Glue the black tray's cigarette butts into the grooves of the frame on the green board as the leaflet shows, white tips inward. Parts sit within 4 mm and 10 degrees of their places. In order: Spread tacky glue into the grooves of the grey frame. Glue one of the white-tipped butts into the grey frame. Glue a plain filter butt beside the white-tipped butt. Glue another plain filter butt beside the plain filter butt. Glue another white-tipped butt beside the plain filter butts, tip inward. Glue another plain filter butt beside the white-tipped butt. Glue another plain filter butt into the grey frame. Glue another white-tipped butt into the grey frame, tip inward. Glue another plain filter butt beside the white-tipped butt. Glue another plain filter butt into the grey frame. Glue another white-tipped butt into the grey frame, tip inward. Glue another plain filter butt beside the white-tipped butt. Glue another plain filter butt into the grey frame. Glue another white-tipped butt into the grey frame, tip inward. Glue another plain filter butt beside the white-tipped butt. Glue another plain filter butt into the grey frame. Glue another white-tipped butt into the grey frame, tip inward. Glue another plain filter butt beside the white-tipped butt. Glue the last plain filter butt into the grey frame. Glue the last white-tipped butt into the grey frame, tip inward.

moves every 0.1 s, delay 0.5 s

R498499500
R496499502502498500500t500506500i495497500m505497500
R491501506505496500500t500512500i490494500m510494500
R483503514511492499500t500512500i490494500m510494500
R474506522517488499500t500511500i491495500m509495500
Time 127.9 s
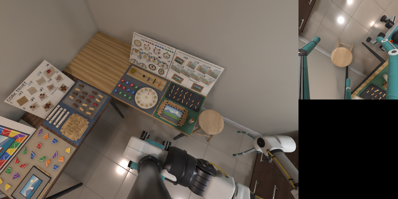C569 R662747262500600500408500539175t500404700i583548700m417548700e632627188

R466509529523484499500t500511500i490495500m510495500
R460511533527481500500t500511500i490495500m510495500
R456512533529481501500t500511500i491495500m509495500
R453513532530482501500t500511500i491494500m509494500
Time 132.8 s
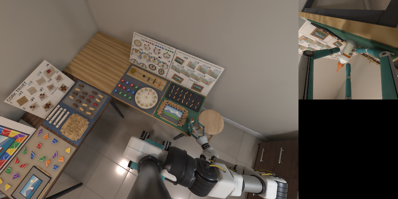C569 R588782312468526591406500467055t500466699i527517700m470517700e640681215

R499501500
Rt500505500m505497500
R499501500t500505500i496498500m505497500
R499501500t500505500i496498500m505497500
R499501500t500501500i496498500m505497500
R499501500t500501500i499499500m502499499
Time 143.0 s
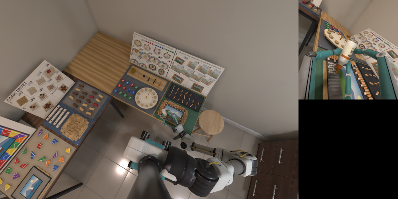C569 R534776329444510582581483557037t500472699i520512699m480512699e630703237

R504501498
R506503504
R507502510
R508500516
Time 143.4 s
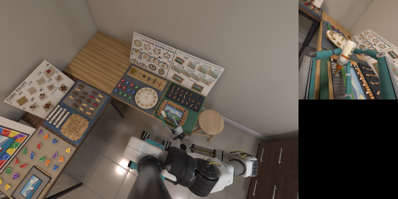C569 R532775325444510582581483557037t500472699i520512699m480512699e630703236

R508499516
R506496509
R504494500
R502497494
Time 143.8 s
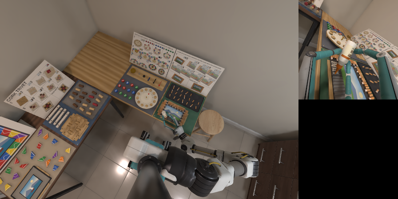C569 R534776326444510582581483557037t500472699i520512699m480512699e631702235

R501501491
R498503489
R495502488e500500498
R493500488
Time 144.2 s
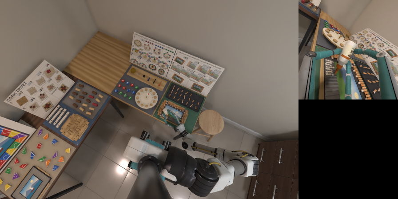C569 R537775330444510582581483557037t500472699i520512699m480512699e631702237

R493498489
R496495491
R500494493
R502497495
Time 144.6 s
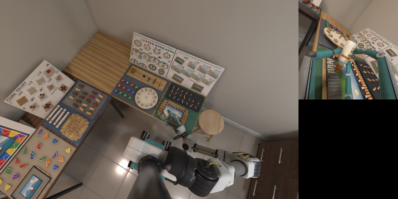C569 R537776327444510582581483557037t500472699i520512699m480512699e632701235

R504502497
R505503501
R505502506
R505500510
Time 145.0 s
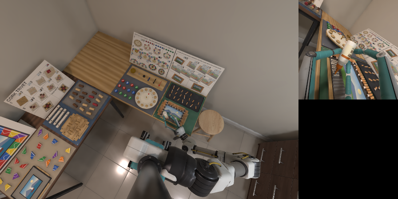C569 R536775324444510582581483557037t500472699i520512699m480512699e632701234

R505498511
R506496509
R507494506
R508497504
